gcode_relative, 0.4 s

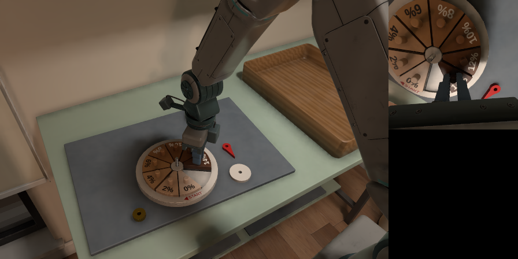R 515 7 56, 0 0 -100, 56 -83 0, 12. Base. Camera 110 333 639, 58 -44 -69, -59 -81 3

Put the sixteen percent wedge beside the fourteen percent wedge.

G91 G1 X-0.1 Y0.1 Z-2.9 A0.0 B0.0 C0.0 S23.6
